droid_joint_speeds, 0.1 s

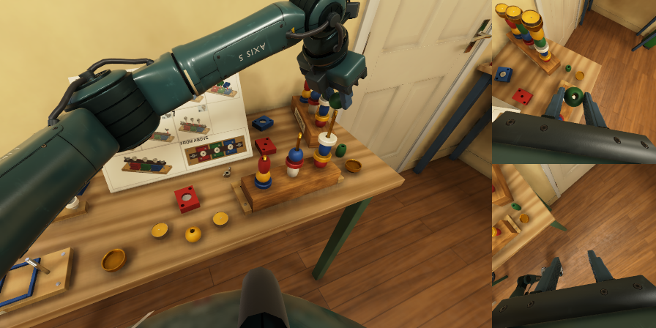R joints 114 83 -87 89 -89 102 6, 423 -522 301, 25 0 -97, 0 -100 0, 51. L joints 89 -5 -69 63 -110 74 15, 564 -165 261, 35 -45 -82, -78 -63 1, 35. Torso joints 419. Base. Camera 111 4 500, 71 4 -70, 5 -100 0

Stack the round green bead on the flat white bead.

[0.00, 0.00, 0.00, -0.01, 0.00, 0.00, -0.01, 0.53, -0.06, -0.03, -0.04, -0.05, -0.04, -0.07, -0.02, 0.73, 0.000, 0.000, 0.000, 0.00]
